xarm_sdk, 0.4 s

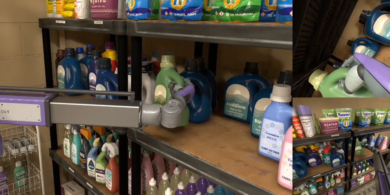R 278 -785 227, 88 39 28, 39 -92 5, 9, tips 5 38 119, 20 68 123, 4 55 120, -12 61 118, -27 67 108. Camera -877 -749 467, 96 7 -26, 8 -100 1
arm.set_servo_cartesian([278.1, -785.1, 226.6, 10.2, -73.2, -166.8])
arm.set_gripper_position(79)
arm.move_thumb(4.6, 38.2, 118.5)
arm.move_index(19.8, 68.4, 123.0)
arm.move_middle(3.6, 55.3, 120.2)
arm.move_ring(-11.8, 61.5, 118.2)
arm.move_little(-27.1, 67.1, 107.6)

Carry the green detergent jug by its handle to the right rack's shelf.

arm.set_servo_cartesian([280.0, -785.1, 224.9, 7.3, -72.1, -164.0])
arm.set_gripper_position(0)
arm.move_thumb(19.4, 68.4, 102.4)
arm.move_index(20.2, 47.9, 116.7)
arm.move_middle(4.2, 51.6, 118.4)
arm.move_ring(-11.9, 59.3, 117.9)
arm.move_little(-27.7, 65.5, 107.6)
